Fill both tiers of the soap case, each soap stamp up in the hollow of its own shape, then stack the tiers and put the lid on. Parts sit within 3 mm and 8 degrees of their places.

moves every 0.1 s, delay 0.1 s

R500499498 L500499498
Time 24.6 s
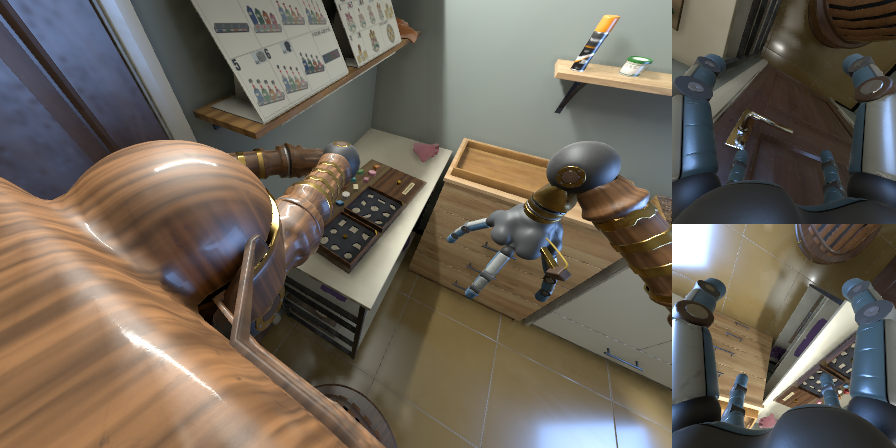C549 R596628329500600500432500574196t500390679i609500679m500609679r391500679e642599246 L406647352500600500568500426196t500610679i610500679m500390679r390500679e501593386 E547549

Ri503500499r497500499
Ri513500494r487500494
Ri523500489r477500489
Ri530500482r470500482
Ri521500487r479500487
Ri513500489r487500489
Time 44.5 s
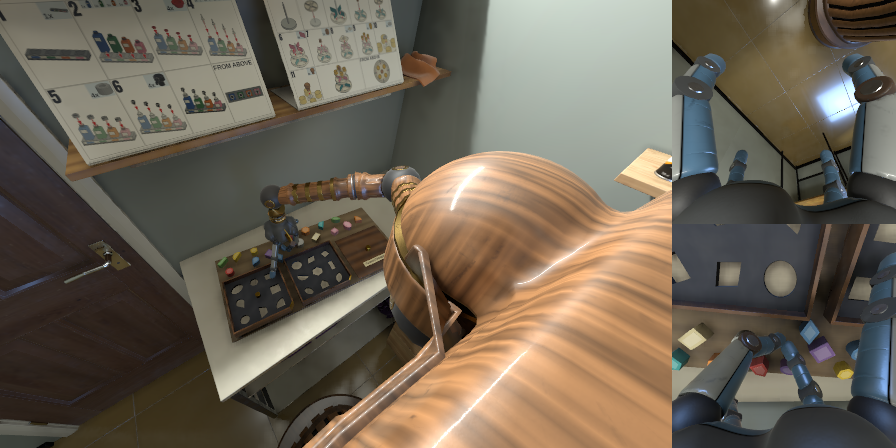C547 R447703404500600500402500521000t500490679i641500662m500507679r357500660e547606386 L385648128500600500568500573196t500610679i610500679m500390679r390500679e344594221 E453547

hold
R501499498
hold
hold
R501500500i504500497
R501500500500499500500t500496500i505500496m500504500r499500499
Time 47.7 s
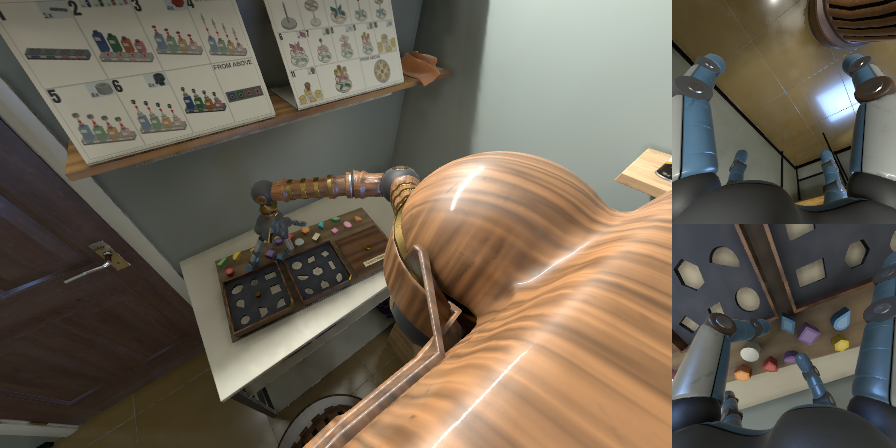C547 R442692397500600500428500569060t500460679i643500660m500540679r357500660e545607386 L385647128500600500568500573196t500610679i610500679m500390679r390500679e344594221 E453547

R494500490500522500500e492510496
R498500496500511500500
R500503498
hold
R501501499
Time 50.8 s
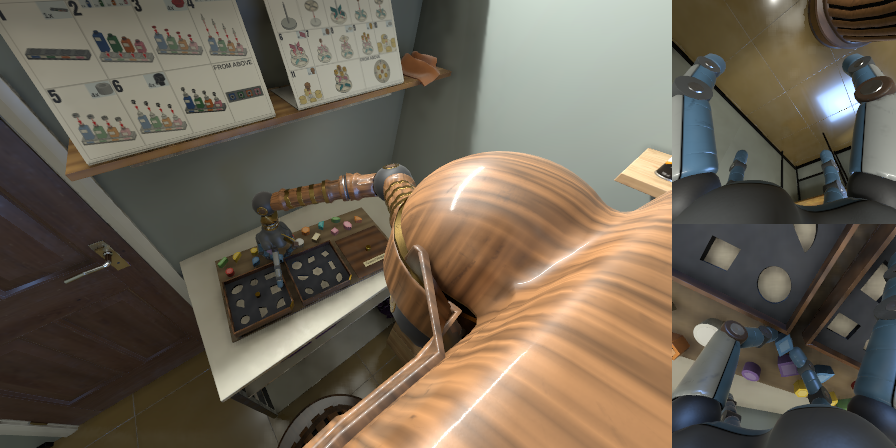C547 R442705396501600497402500481030t500475679i646500657m501524678r354500658e541605387 L385648128500600500568500573196t500610679i610500679m500390679r390500679e344594221 E453547

Rt500505500m499495500
R501499500t500505500m500495500
Rt500501499i499500501m500498499
Ri498500502r501500501
Ri497500503r502500502
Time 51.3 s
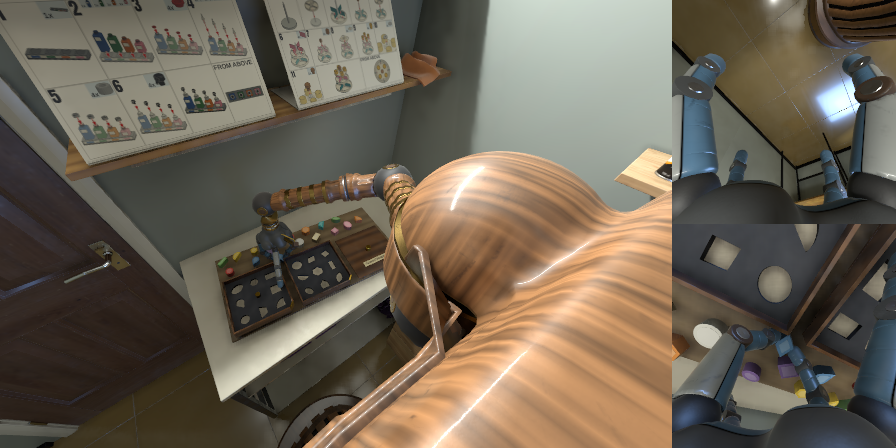C547 R442705396501600497402500481023t500479679i646500658m500522680r354500658e541606387 L385648128500600500568500573196t500610679i610500679m500390679r390500679e344594221 E453547

Ri497500503
R501498499
R501492499i499500500r501500501
R501484500e500491503
R501477500e500486505
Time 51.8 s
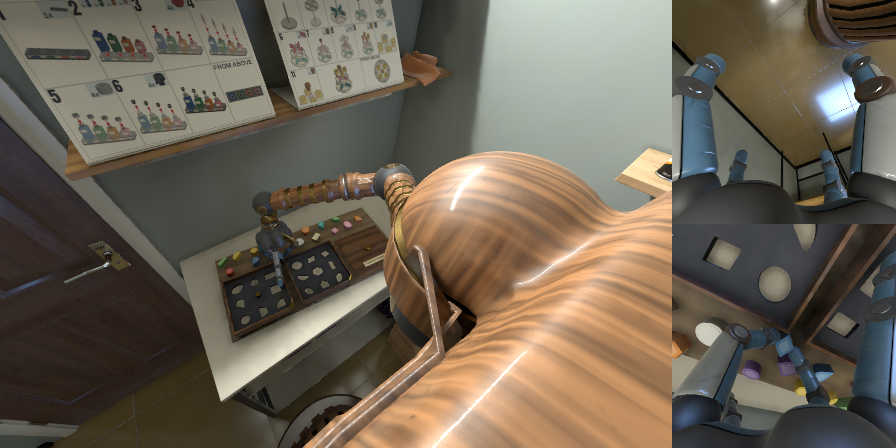C547 R442703396501600497402500481023t500479679i641500662m500522679r356500660e542605387 L385648128500600500568500573196t500610679i610500679m500390679r390500679e345594221 E453547

R501473499500501500500e501485505
R505474499500504500500
R511480499500509500500
R522489499499519500500
R533495498499529500500
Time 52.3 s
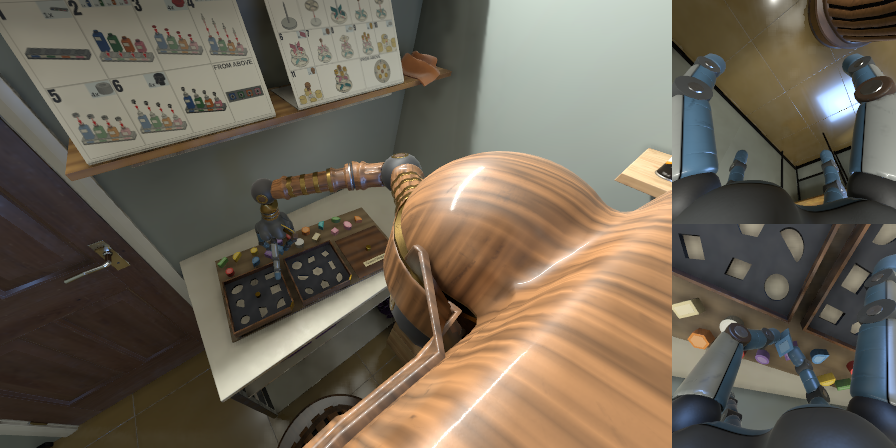C547 R446691396500600497400500492023t500479679i638500665m500522679r356500660e546598389 L385648128500600500568500573196t500610679i610500679m500390679r390500679e345594221 E453547

R545498497500540500500e544509488
R551499497500546500500e551513482
R547501497499542500500e546515480
R538503498499534500500e534513482
R524510498500522500500e520511487
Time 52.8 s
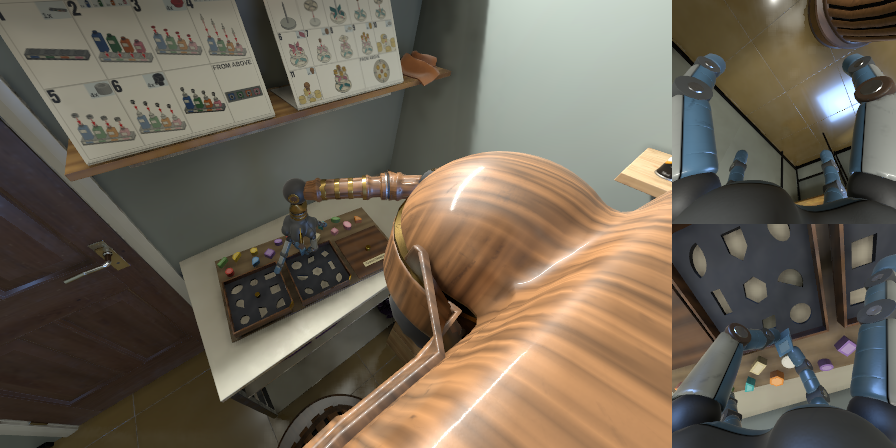C547 R469691395497600497422500563023t500479679i637500665m500522679r356500660e571604381 L385647128500600500568500573196t500610679i610500679m500390679r390500679e344594221 E453547

R513517499500512499500e508512491
R506518499500505499500e500511495
R502515499
R501511499
R500507499500500500500
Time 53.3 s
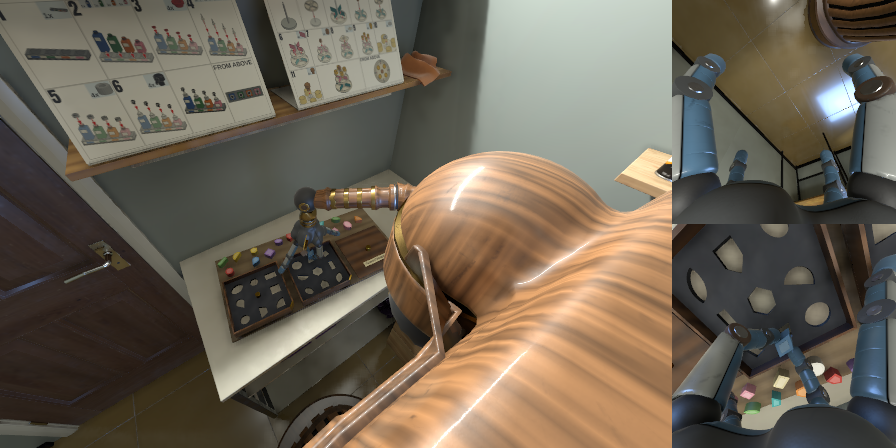C547 R474699395498600498434500575023t500479679i637500665m500522679r356500660e577610375 L385648128500600500568500573196t500610679i610500679m500390679r390500679e344594221 E453547

R500504499
R500502499
hold
hold
hold
R501501499
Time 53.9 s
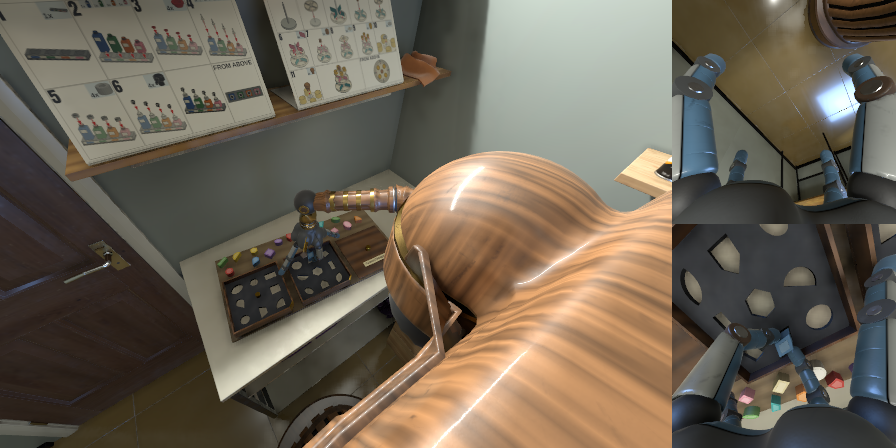C547 R474701395498600498434500576023t500479679i637500665m500522679r356500660e577612375 L385648128500600500568500573196t500610679i610500679m500390679r390500679e344594221 E453547

R501503499500501500500
R501505499
R500505499m499499499
R500504500t500501500
R501503500
